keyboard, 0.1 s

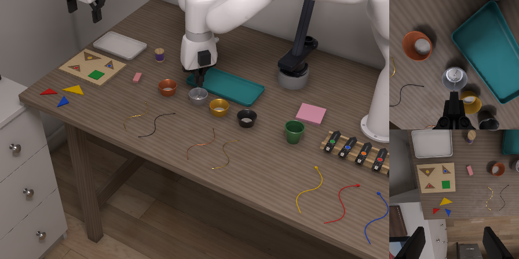R -322 832 1445, 0 100 0, 82 0 -58, 89. L 11 1011 1368, 1 100 0, 94 -1 33, 0. Camera 1110, 0 67 75, 100 0 0

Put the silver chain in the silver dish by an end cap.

L> a1 f12 w3
